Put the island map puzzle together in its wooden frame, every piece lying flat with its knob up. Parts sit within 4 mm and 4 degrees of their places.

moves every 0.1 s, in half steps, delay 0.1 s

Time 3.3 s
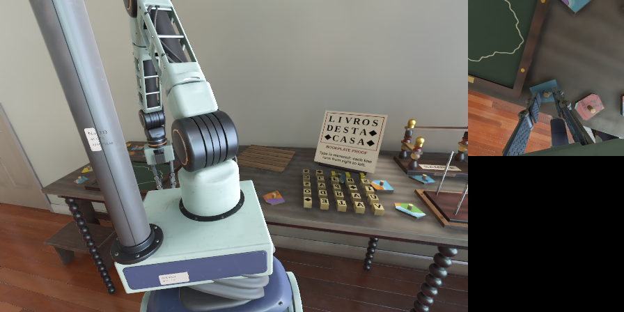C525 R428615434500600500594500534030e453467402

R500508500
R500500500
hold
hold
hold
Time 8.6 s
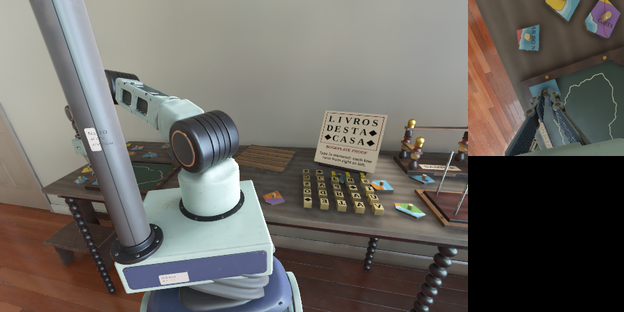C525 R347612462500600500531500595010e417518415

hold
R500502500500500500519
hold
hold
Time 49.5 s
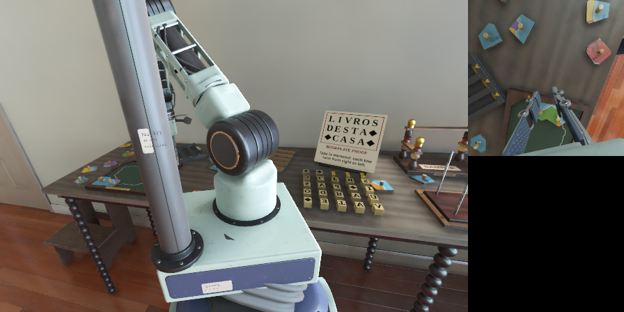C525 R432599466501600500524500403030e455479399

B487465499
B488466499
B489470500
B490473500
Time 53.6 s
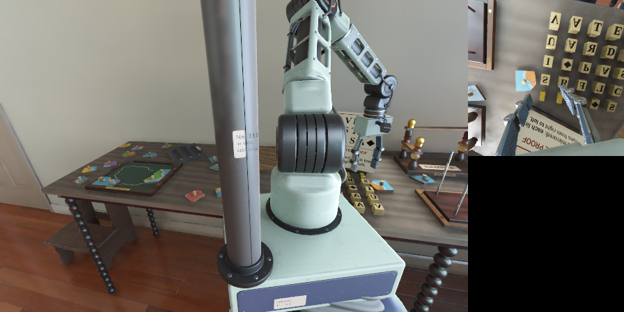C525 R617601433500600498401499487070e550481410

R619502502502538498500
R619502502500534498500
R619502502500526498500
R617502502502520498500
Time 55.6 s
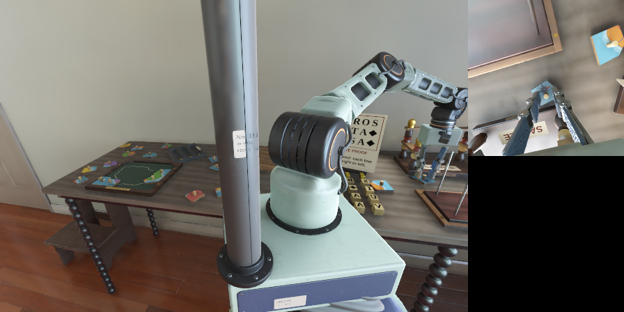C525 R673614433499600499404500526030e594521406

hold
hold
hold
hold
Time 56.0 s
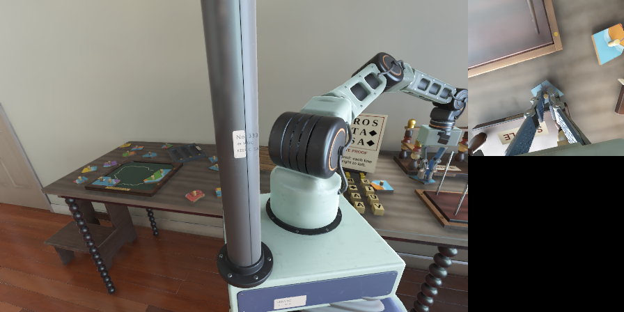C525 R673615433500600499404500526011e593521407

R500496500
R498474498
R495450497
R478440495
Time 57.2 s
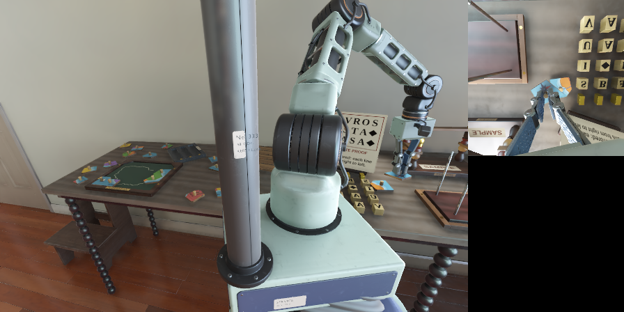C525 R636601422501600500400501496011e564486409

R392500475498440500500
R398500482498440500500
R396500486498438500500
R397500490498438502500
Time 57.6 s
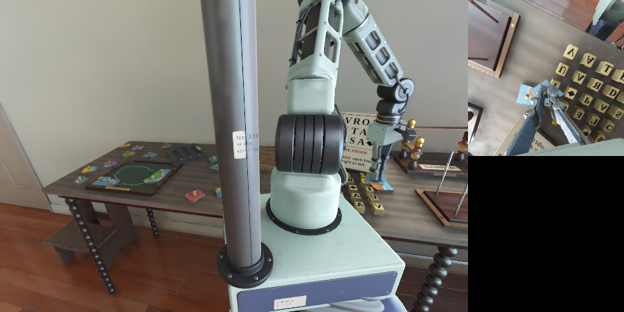C525 R610601416501600500415501448011e549470398

R398498492498440502500
R401498496498442500500
R395500499498440500500
R398500502498442502500
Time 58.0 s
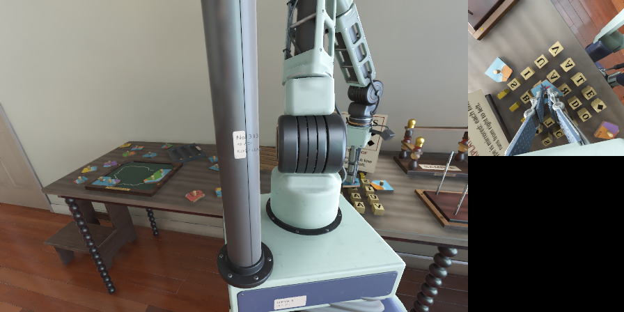C525 R587601415501600500447501415011e540462389

R401500506498442502500
R397500509500440502500
R395500509500440502500
R398500511500440502500
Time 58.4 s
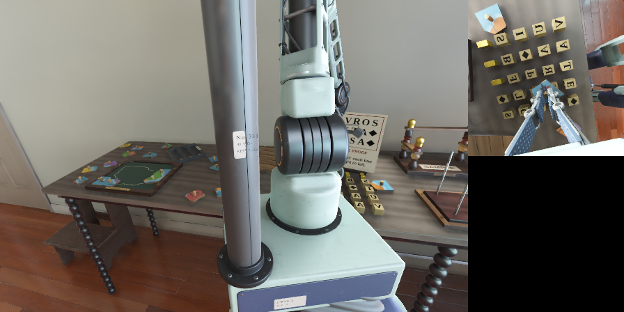C525 R565601416501600500489500401011e533458382

R399500515498440502500
R397500517498440500500
R397500517500440500500
R399498517500442502500
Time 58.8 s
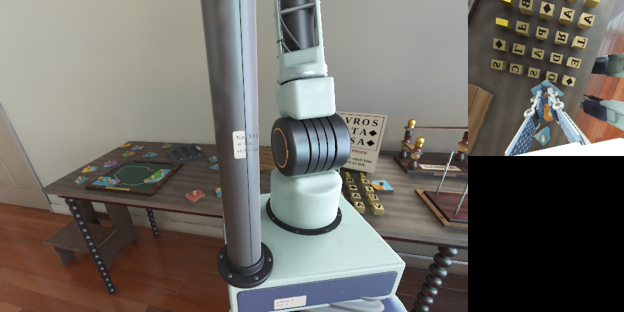C525 R546602419501600499529499404011e528456379

R397498517500440502500
R398500519500440502500
R397500517498440502500
R399500517498442502500
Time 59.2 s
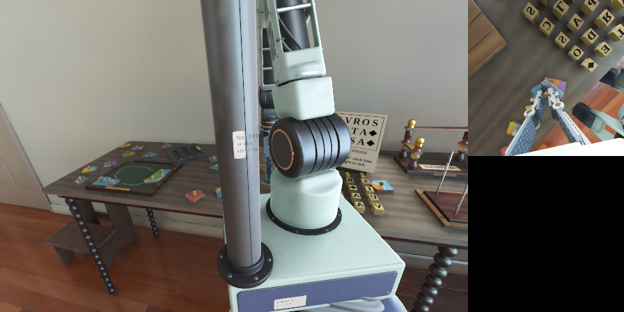C525 R524601423501600500568499427011e521456378

R398500519500440502500
R398500519500440502500
R397500517500440502500
R397500517500440502500
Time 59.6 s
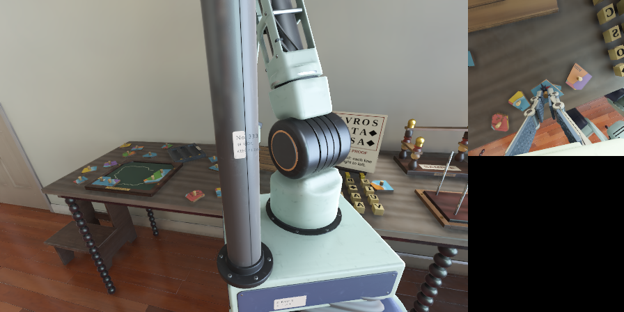C525 R503601427501600500593499464011e515458380

R399500517498440502500
R398500519500440502500
R398500519500440500500
R399500517500442500500
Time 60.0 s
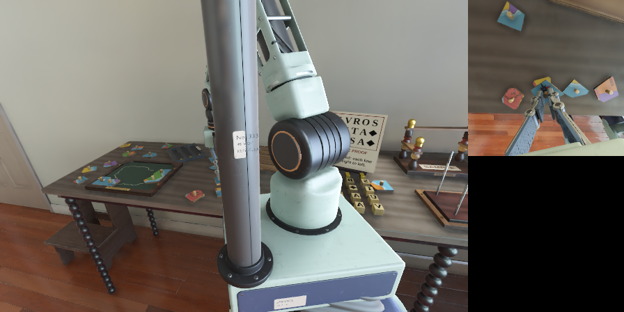C525 R480601431501600499600499509011e507462384

R399500517500442502500
R401500516500442502500
R397500517500440502500
R389500519500442502500
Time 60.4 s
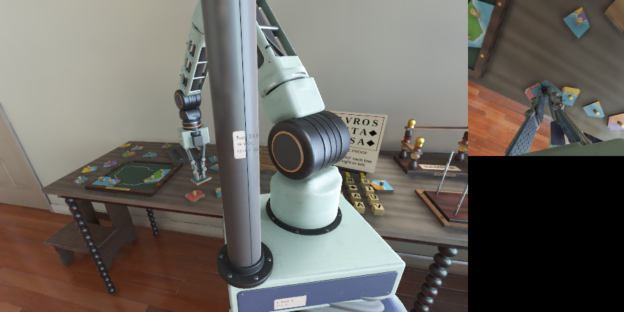C525 R459601435501600499586499552011e499468389

R384500522500446502500
R381500525500452502500
R383500526502460502500
R383500526502470502500
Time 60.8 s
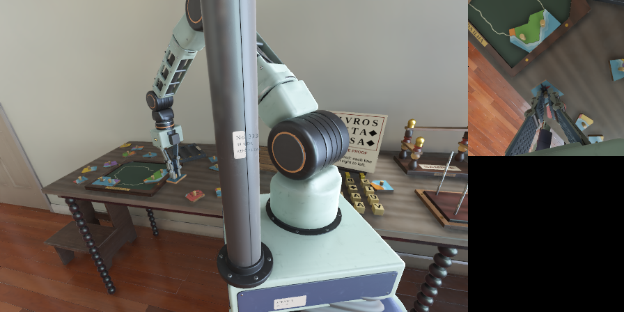C525 R430601441502600500556499583011e486482397

R386502522500478502500
R401506516500488502500
R418512510502494502500
R446522506
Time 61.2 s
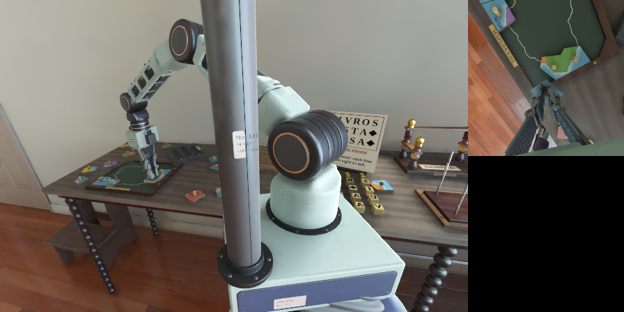C525 R410602444502600499547500588011e476494400

R472528504
R488522503
R496514501
hold
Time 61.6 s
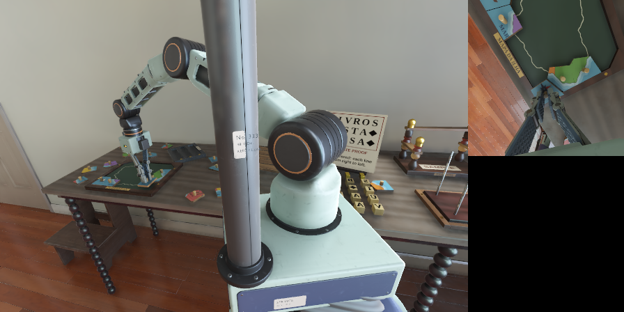C525 R404608445501600500546499589011e471502400

R502504500
hold
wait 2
R502502500
R504506501
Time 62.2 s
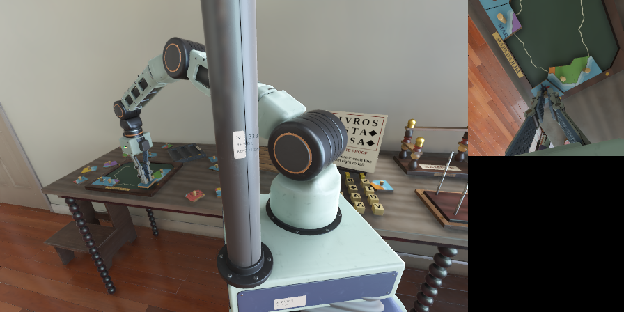C525 R405608445501600500546499589011e471502401

R504510501
R502510502
R500510500
R500510500
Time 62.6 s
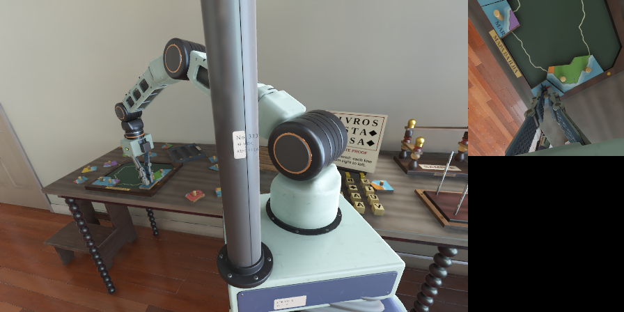C525 R405610445501600500546499589011e471503401

R500510500
R500508500
R502506500
R502504500
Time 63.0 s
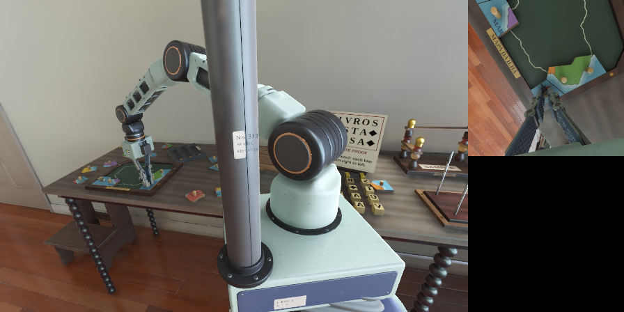C525 R405612445501600500546499589011e470504401

hold
hold
R502502500500500500519
hold
hold
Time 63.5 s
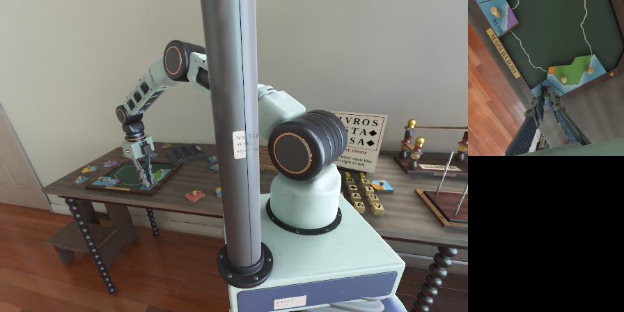C525 R405612445501600500546499589013e471504401

R498500500
hold
hold
hold
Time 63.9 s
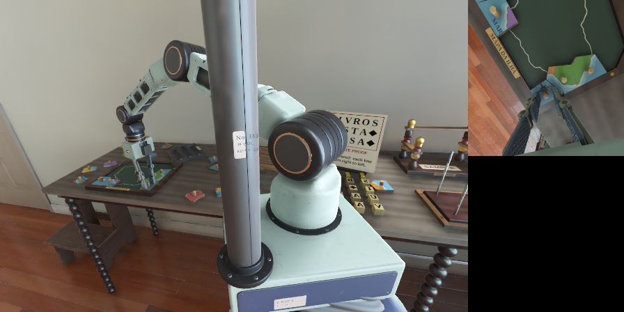C525 R405613445501600500546499589030e470504401

hold
R500478500
R502456500500500500540
R516450498
R536458496
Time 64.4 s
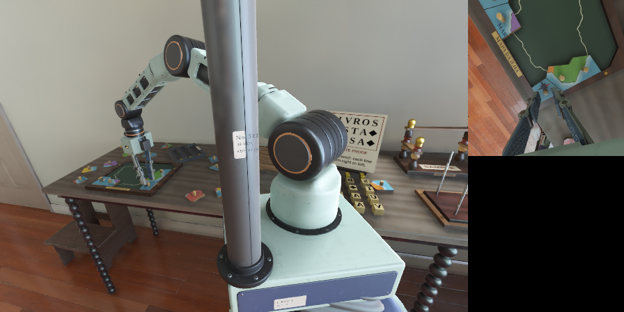C525 R406606445501600501546499589032e471501401

R569472495
R597486493
R613494491
R617498490500502498500
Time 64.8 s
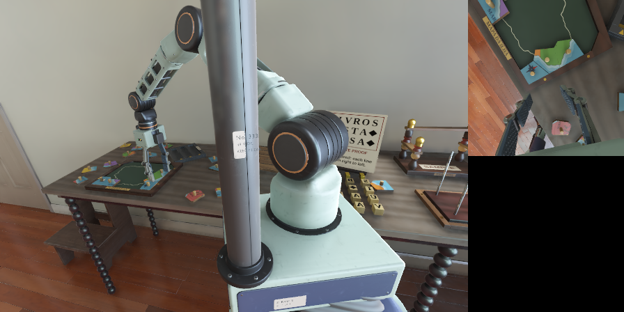C525 R423601444500600501547499589070e481488399

R619500490
R619500492498504498500
R617500492498504498500
R617502492500504498500
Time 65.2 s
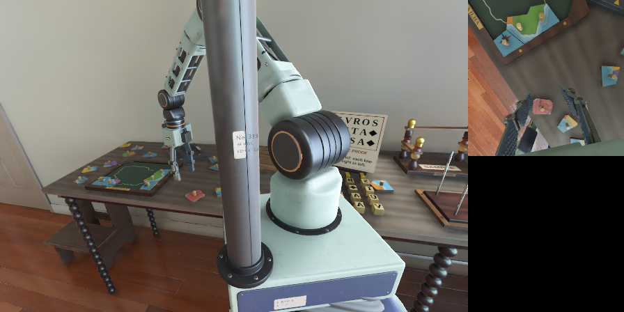C525 R449601442500600500549500587070e496475397

R617502490500504498500
R619500492
R621500491500504498500
R615500493500504498500
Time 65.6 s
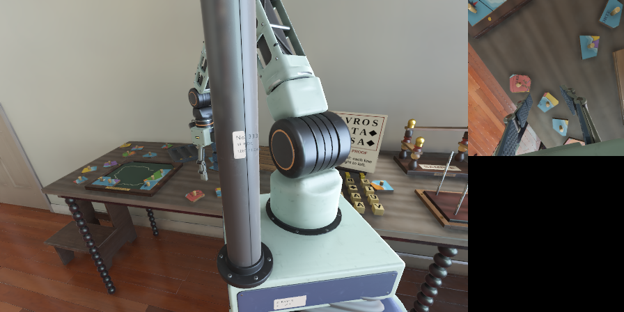C525 R475601439500600500551499586070e509467393

R619500492498504498500
R621500491498504500500
R621500491500504500500
R617500492500504498500
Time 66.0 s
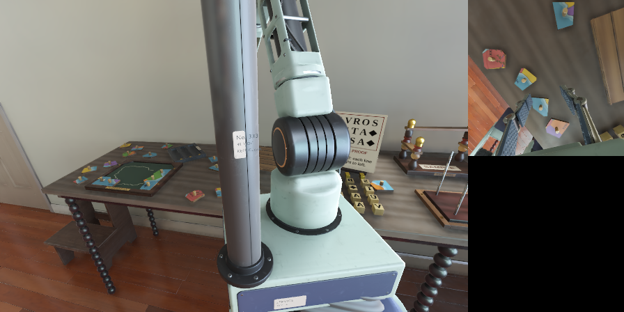C525 R500602437500600500553500585070e522462390

R617500492500504498500
R619502492500504498500
R621500491500504498500
R619500492500504498500
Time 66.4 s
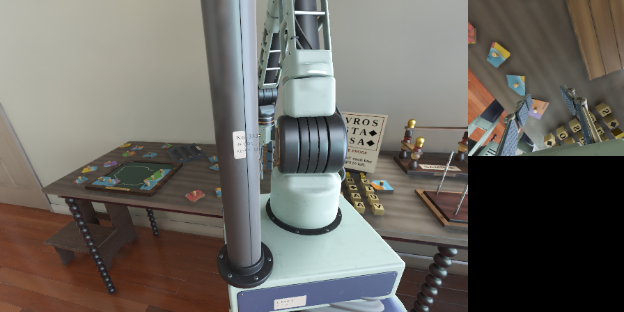C525 R526602435500600500556501583070e533460386

R619500492500506498500
R621500491
R617500492500504498500
R619502492500504498500
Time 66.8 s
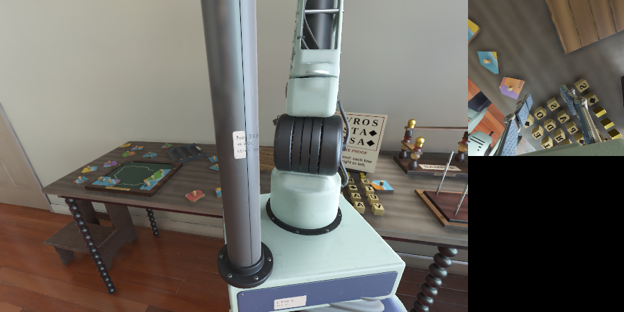C525 R552602433500600499558501581070e544460384

R617502490500504498500
R621500491500504498500
R621500489500504498500
R621500489500504498500
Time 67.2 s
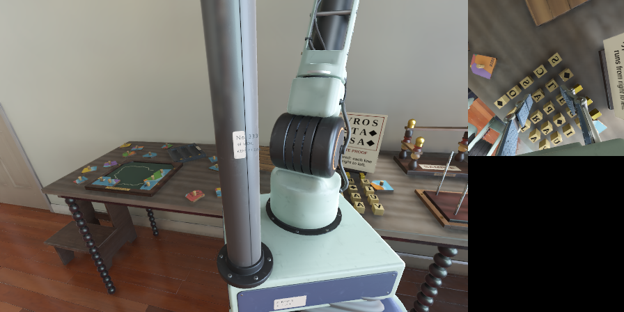C525 R578602431499600499561501579070e555462383

R621500491500504498500
R619500492500504500500
R619502490
R617500490502502498500
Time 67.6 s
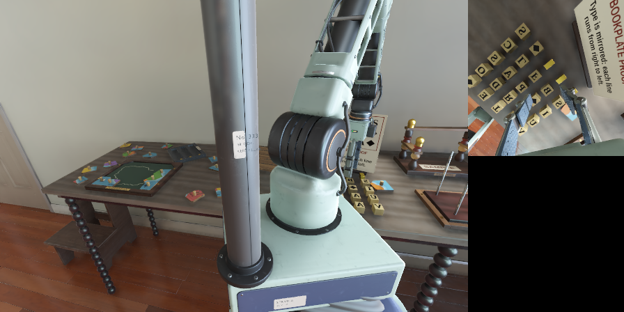C525 R604602429499600498563502578070e567466382

R601500492
R585500493e534524505
R567500495
R549500497
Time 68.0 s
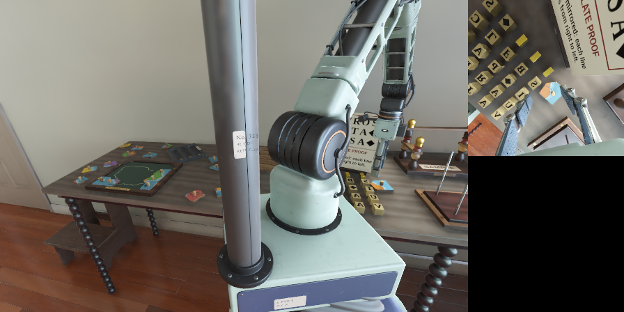C525 R626602427499600499563501577070e579474382

R526500496
hold
hold
hold
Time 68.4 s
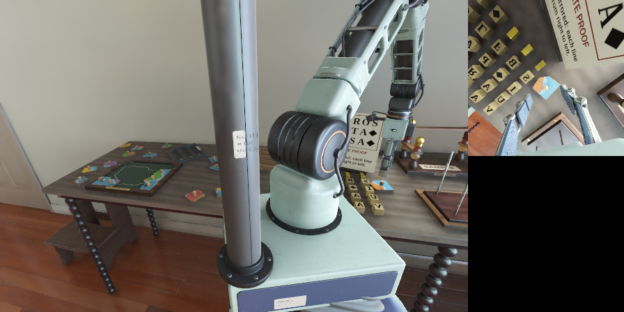C525 R629602427500600499564501577070e581475382

hold
R500530500500502500460
R500558500
R500564500
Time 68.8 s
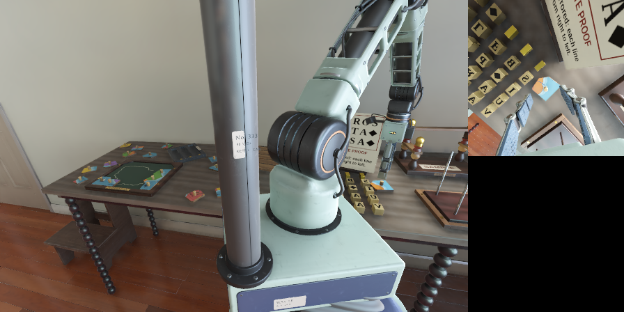C525 R629606426500600499564501577064e581476383

R500546500
R500526500
R500510500
R498504500
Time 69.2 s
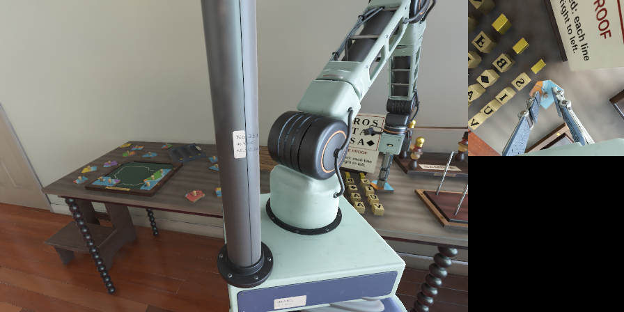C525 R629615427500600499564501577030e585481386

hold
R500500500
R500498500500500500477
hold
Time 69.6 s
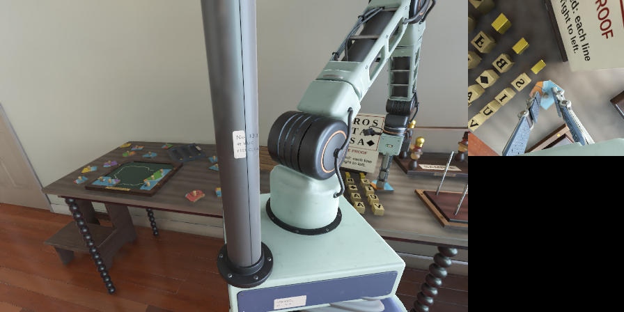C525 R629615427500600499564501577030e585481386

R500500500
hold
hold
hold
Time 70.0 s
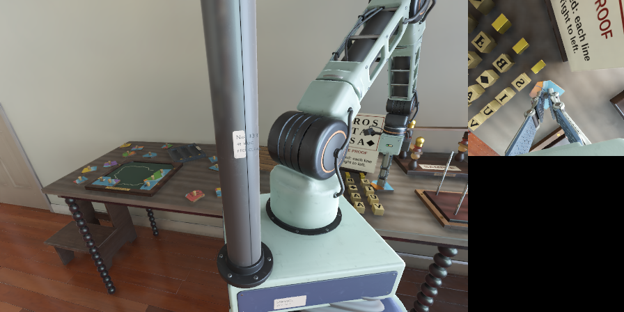C525 R629615427500600499564501577011e585481386

R500498500
R500482500
R500462500
R500448500
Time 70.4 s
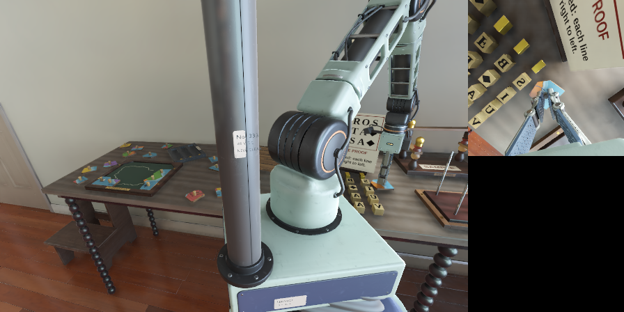C525 R629612427500600499564501577010e585480386

R500442500
R500448500
R500458500
R500478500
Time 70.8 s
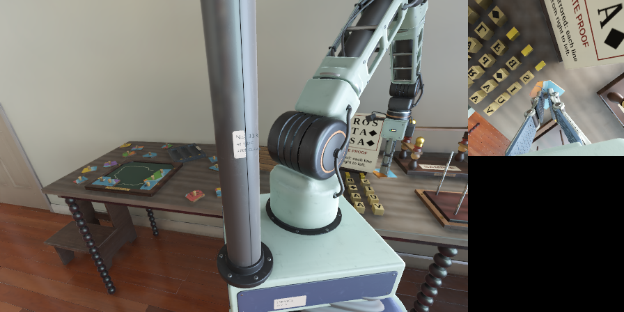C525 R629601427500600499564501577010e581474382

hold
hold
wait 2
B501502500
B501504500
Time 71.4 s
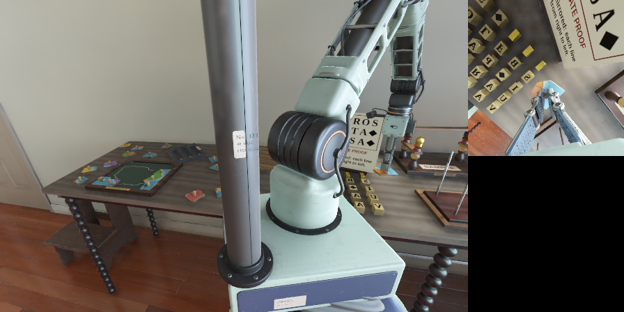C525 R629599427500600499564501577010e580473381

B502506500
B502508500
B503510500
B503511500
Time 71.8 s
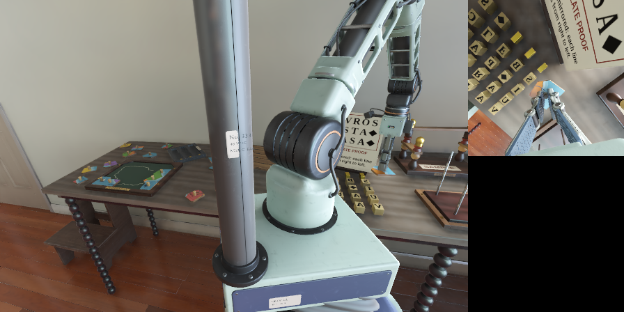C525 R627599427500600499564501577010e577473382

B504513500
B505515500
B505517500
B505518500
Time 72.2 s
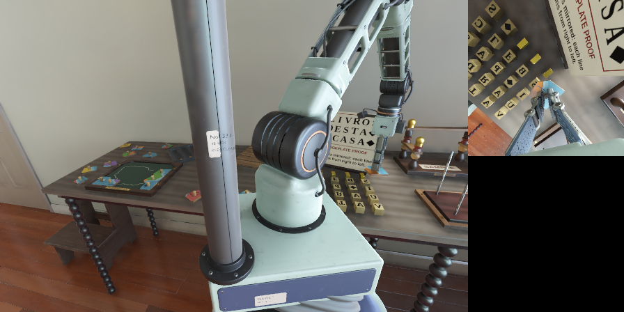C525 R621599428500600499564501577010e571473383

B506520500
B507522500
B507524500
B507525500
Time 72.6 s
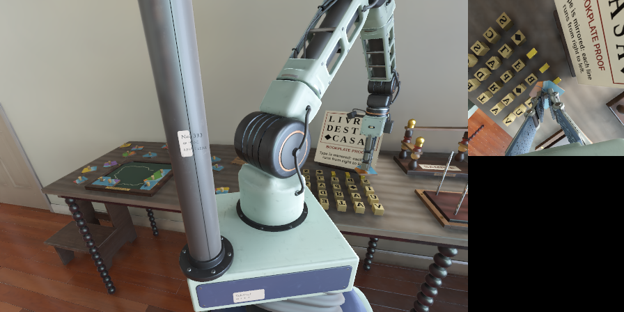C525 R612599430500600499564501577010e563473385

B508526500
B509528500
B509529500
B509530500
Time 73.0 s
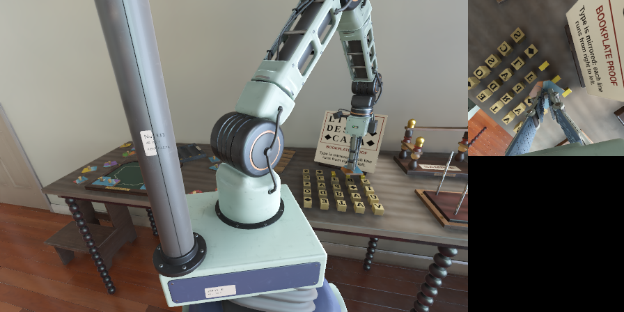C525 R600599433500600499564501577010e551473387

B509532500
B510533500
B510534500
B510535500
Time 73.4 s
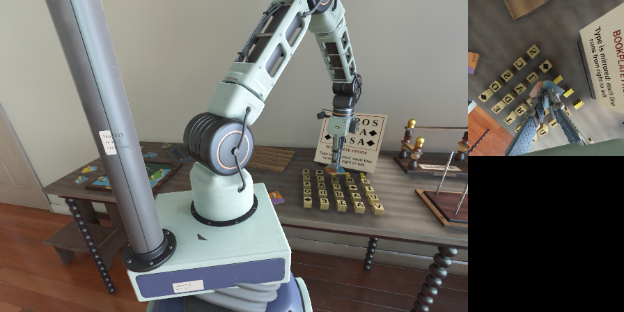C525 R586599435500600499564501577010e537473390

B511536500
B512537499
B512538499
B511538500
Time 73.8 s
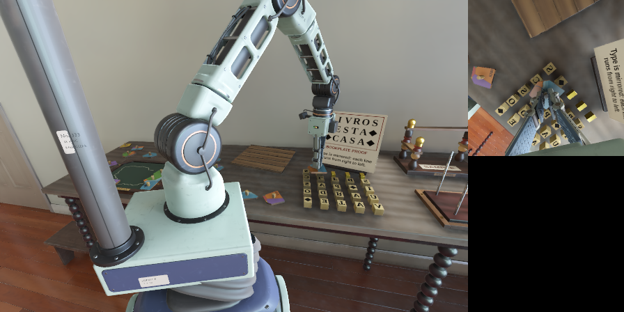C525 R570599439500600499564501577010e521473393

B511539500
B512540500
B512540500
B512541500
